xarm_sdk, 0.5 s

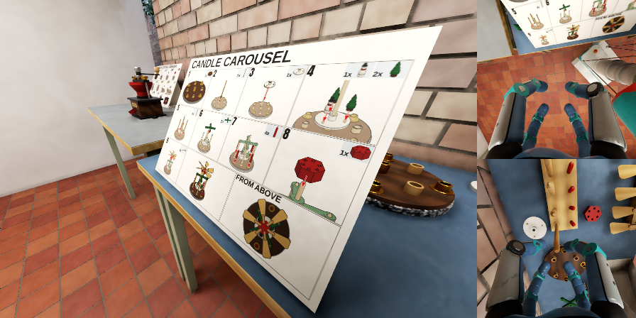R 415 -464 1035, 0 -1 -100, -4 100 -1, 41, tips 0 -30 123, 24 0 123, 0 24 123, -24 0 123. L 327 251 1097, 17 0 -99, 0 -100 0, 40, tips 0 27 123, 27 0 123, 0 -27 123, -27 0 123. Base. Head 8 27. Camera 168 13 1004, 88 13 -46, 14 -99 0
right.set_servo_cartesian([415.5, -464.4, 1035.0, -179.5, -0.2, -177.9])
right.set_gripper_position(273)
right.move_thumb(0.0, -30.0, 123.1)
right.move_index(23.9, 0.0, 123.3)
right.move_middle(0.0, 23.9, 123.3)
right.move_ring(-24.0, 0.0, 123.3)
left.set_servo_cartesian([327.0, 251.3, 1096.7, 180.0, -9.8, -0.1])
left.set_gripper_position(271)
left.move_thumb(0.0, 26.7, 123.1)
left.move_index(26.9, 0.0, 123.1)
left.move_middle(0.0, -26.9, 123.1)
left.move_ring(-26.9, 0.0, 123.1)
base.move(0.0, 0.0, 0.0)
head.move(8.2, 27.1)

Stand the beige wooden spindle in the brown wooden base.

right.set_servo_cartesian([415.9, -464.5, 1020.6, -180.0, -0.3, -178.0])
right.set_gripper_position(28)
right.move_thumb(0.0, -8.4, 116.2)
right.move_index(0.6, 0.0, 112.1)
right.move_middle(0.0, 0.9, 112.1)
right.move_ring(-0.9, 0.0, 112.1)
left.set_servo_cartesian([326.9, 251.4, 1096.7, 180.0, -9.8, -0.1])
left.set_gripper_position(269)
left.move_thumb(0.0, 26.6, 123.6)
left.move_index(27.0, 0.0, 123.6)
left.move_middle(0.0, -27.0, 123.6)
left.move_ring(-27.0, 0.0, 123.6)
